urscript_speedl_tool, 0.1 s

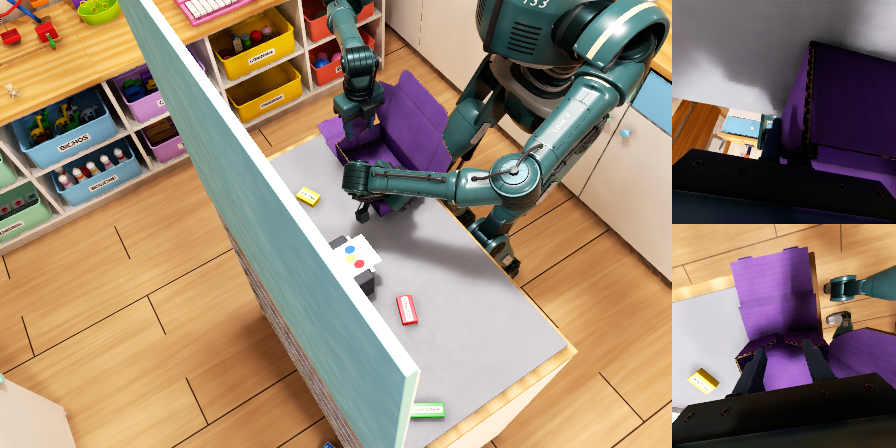R -6 983 883, -2 100 0, 84 1 54, 49. L 118 1018 722, 62 71 34, -47 0 88, 9. Base. Camera 1859, -5 85 53, 100 6 0

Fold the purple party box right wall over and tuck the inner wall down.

speedl(in_tool([-0.012, -0.002, 0.003, 0.00, 0.00, 0.00]), a=5) # right
rq_move(138) # right
speedl(in_tool([0.019, -0.002, 0.022, -0.05, -0.10, -0.03]), a=5) # left
rq_move(237) # left
set_base([0.000, 0.000, 0.00])
